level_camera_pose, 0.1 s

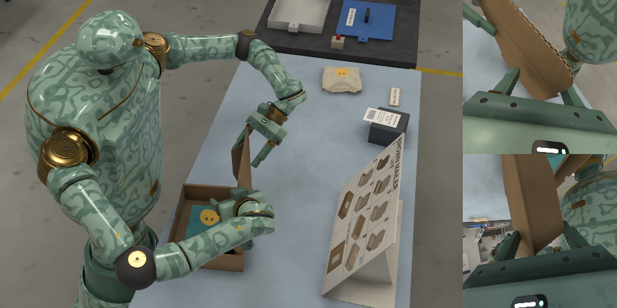R -19 1122 1103, -31 49 82, -93 4 -37, 82. L 25 1122 1268, -60 66 -46, -58 4 81, 78. Base. Camera 1366, -1 66 75, 100 1 0
R495781526469549582407504463082 L506780567440566454442504581078 B500500500

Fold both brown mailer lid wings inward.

R494781526468549581408504461077 L507780567441566454442504581077
